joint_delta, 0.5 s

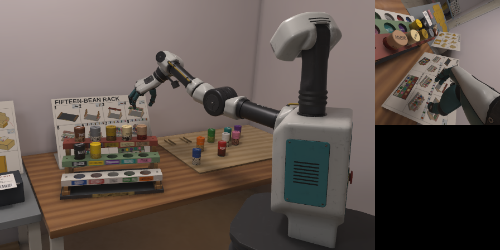R joints 92 18 30 25 -80 -72, 741 -396 257, 35 -31 -88, 65 76 -1, 56, tips 15 11 124, 24 82 126, 6 82 125, -10 40 66, -22 39 59. Torso joints 290. Base. Camera -53 886 612, 39 -87 -28, -91 -42 4

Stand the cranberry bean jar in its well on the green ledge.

R495499512501494504501t500500500i500500500m500500500r500500499l500500500 B509388342
